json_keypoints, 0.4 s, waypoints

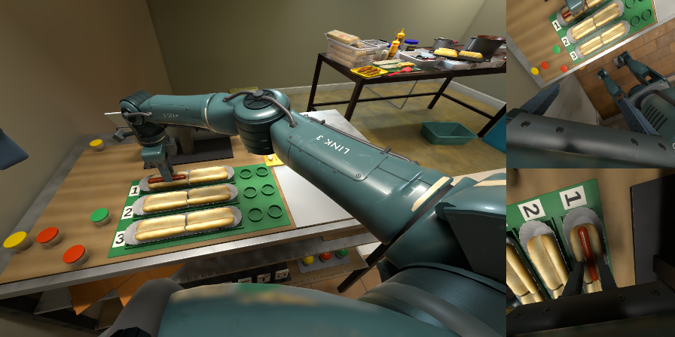R 579 30 60, -1 0 -100, 97 -23 -1, 26. L 351 140 374, 0 -1 -100, -80 -60 1, 110. Base. Head -24 44. Camera 104 -33 477, 66 -29 -70, -41 -91 0
{"right": {"points": [579.6, 30.0, 180.4, 556.4, 34.9, 60.5, 601.3, 24.2, 60.3]}, "left": {"points": [350.5, 141.3, 493.8, 298.5, 101.0, 374.3, 402.6, 178.8, 373.4]}, "base": [0.0, 0.0, 0.000], "head": [-0.418, 0.769]}

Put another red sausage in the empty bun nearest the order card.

{"right": {"points": [579.4, 30.4, 189.2, 558.1, 34.8, 69.3, 599.6, 24.2, 69.2]}, "left": {"points": [349.5, 140.7, 492.6, 298.6, 101.4, 372.2, 402.4, 179.7, 373.0]}, "base": [0.4, 0.1, 0.000]}
